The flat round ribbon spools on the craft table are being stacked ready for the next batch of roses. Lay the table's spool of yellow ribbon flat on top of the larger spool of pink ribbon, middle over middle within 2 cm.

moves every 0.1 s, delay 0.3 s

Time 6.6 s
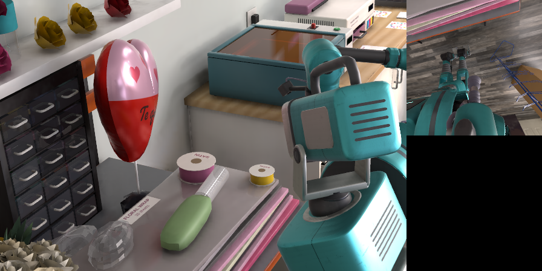C526 R551662562500600500549500587040e618633575

hold
R496503508500503500500
R491507519500507500500
R485512531500509500500
R481516539500510500500e487499511
R479519543500510500500e484498512
R478519544501510500500e482499513
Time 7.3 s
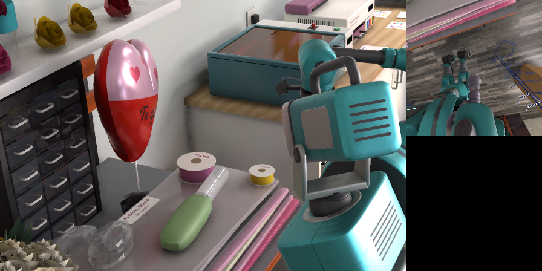C526 R548664567500600500555500583040e617633576

R478520545501510500500e480500514
R479521544501510500500e478501514
R479523543501510501500e477501513
R479524543501510501500e475500513
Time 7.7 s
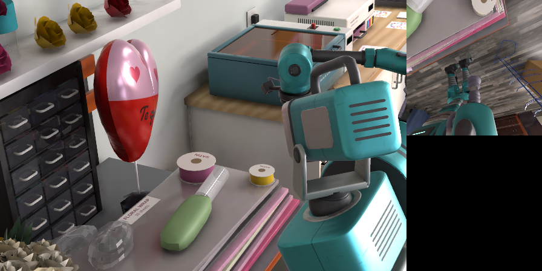C526 R539673586501600500567500574040e610632582

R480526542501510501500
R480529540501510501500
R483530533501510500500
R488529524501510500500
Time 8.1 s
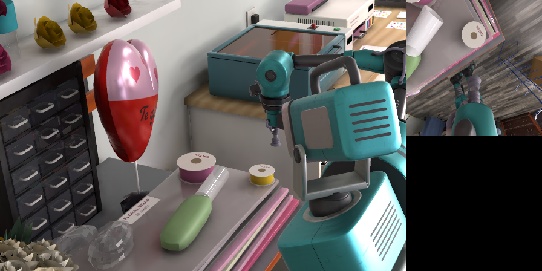C526 R530683606501600500578500563040e600633588

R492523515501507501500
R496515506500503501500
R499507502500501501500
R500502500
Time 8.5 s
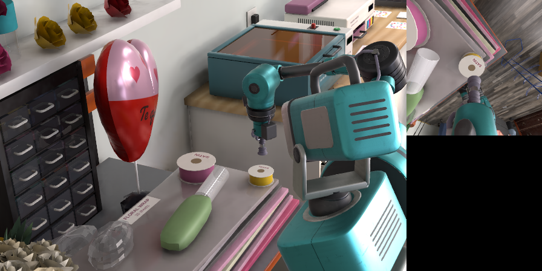C526 R524696618501600500586499550040e588634593

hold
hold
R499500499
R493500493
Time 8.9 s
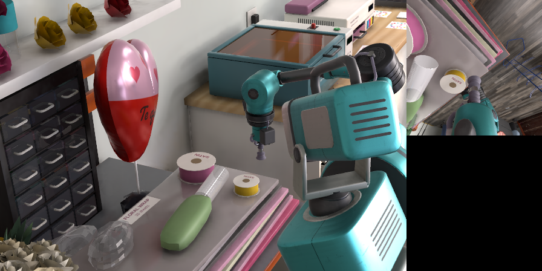C526 R524699619500600500587500549040e587636594

R487500485
R481500478
R478500474
R479502476
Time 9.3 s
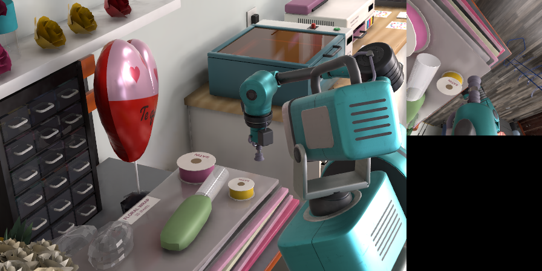C526 R522699617500600500587500549040e586635594

R484504481
R490505489
R495504495
R498502498
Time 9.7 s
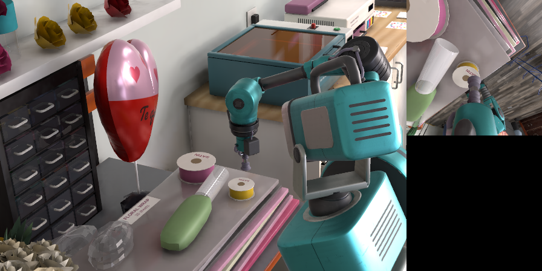C526 R513699607500600500587500549040e578631594

hold
hold
R503500499
R505500498
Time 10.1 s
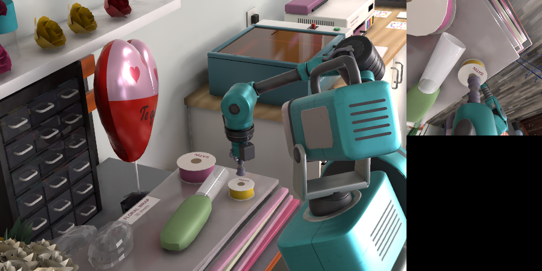C526 R511701605500600500587500549040e575630593

R504500498
R502500499
hold
R501500500
hold
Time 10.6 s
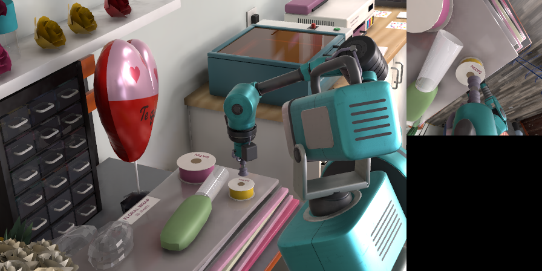C526 R512701604500600500587500549040e577631593

hold
R496505498500500500460
R493510496
R495512497
R498511498
R500510499
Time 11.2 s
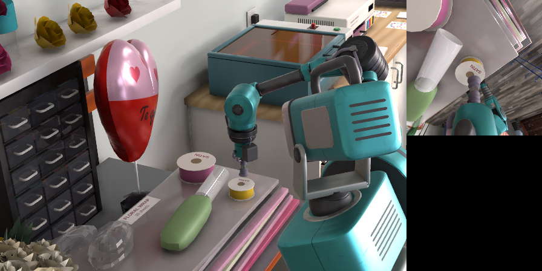C526 R512701604500600500587500549040e576631594

R500508500
hold
hold
R500490501
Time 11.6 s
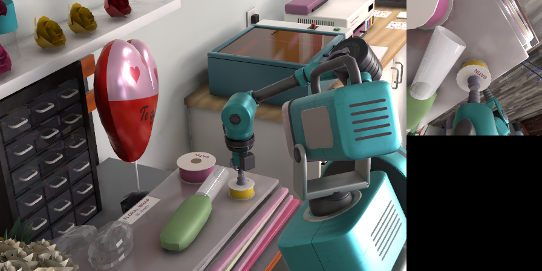C526 R510706603500600500587500549000e574632594

R499476501
R497464503
R495461504
R497475503
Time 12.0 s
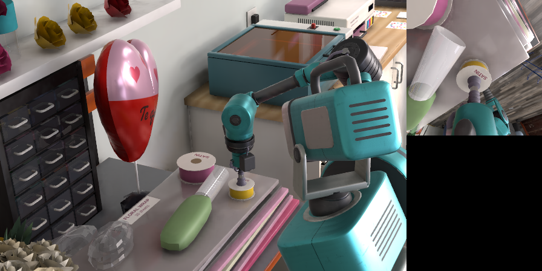C526 R510705603500600500587500549000e574632594

R499491501
hold
hold
R488498511
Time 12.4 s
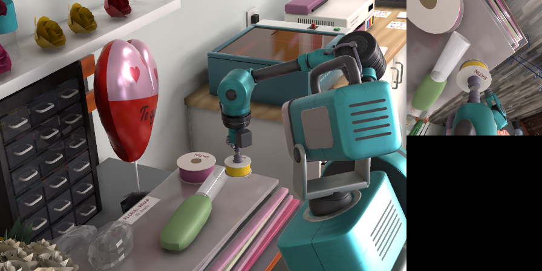C526 R509691604500600500587500549000e576627592

R476495524
R467495532
R463496536
R462500536e456523504
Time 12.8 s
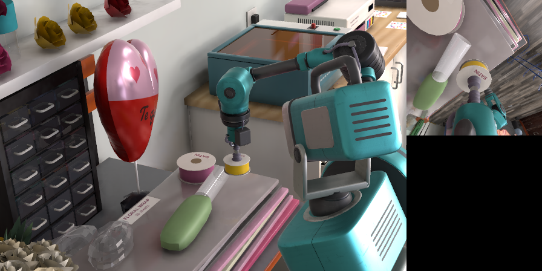C526 R507690606500600500587500549000e573627592

R465505533e459530504
R475513526e468528502
R484516516e480524502
R492515508e489514501
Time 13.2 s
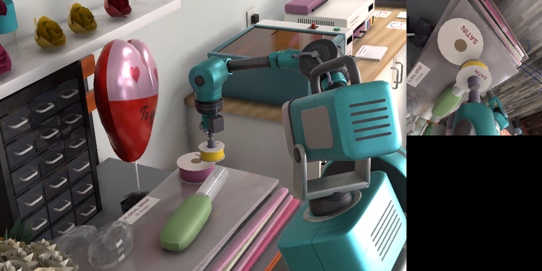C526 R492689621501600499587500549000e555633593

R496511504e496507500
R499507501
R500506501
hold
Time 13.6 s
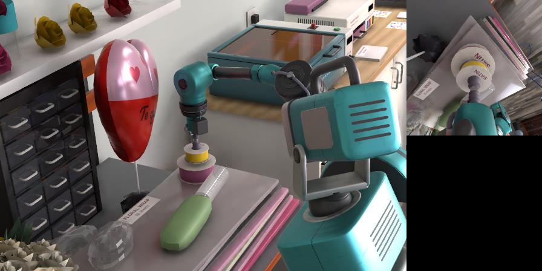C526 R484695629500600499587500549000e544643594

hold
R500503500500500500530
hold
hold
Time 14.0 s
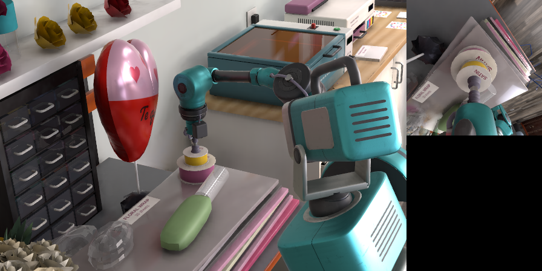C526 R483697629500600500587500549000e544644594

hold
hold
hold
R501499500
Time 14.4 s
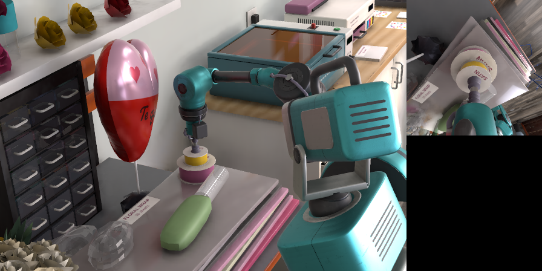C526 R483697629500600500587500549040e544644594

R502495499
R503490497
R506482492
R511476487
R515475483
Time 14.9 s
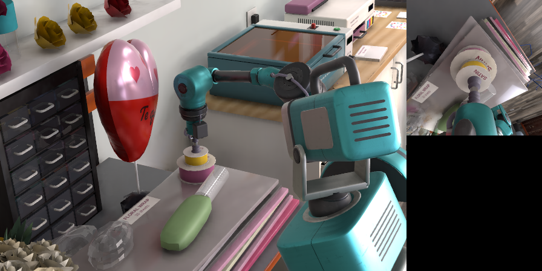C526 R484696629500600500587500549040e545643594

R518476480
R518479479
R517483480
R510491488
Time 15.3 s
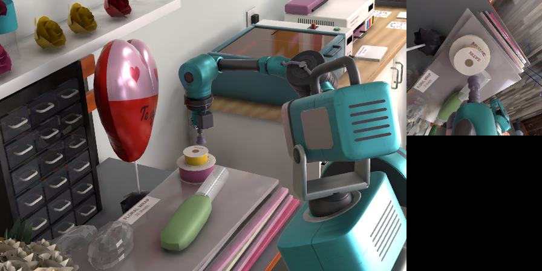C526 R488687624500600500587500549040e552636594

hold
R500500500
hold
hold
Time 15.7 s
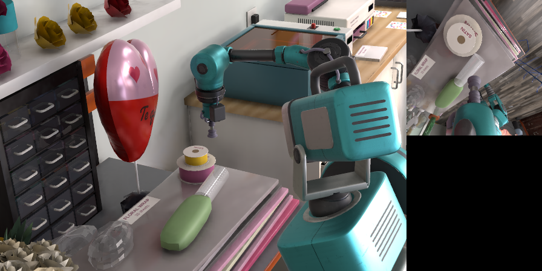C526 R495680616500600500587500549040e561631593

hold
hold
hold
hold
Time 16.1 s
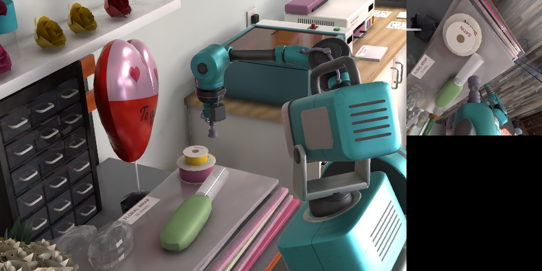C526 R495680616500600500587500549040e561631593

hold
hold
hold
hold
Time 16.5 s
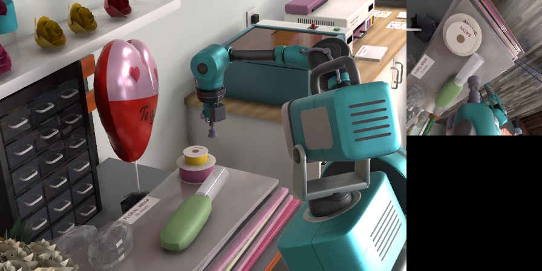C526 R495680616500600500587500549040e561631593

done
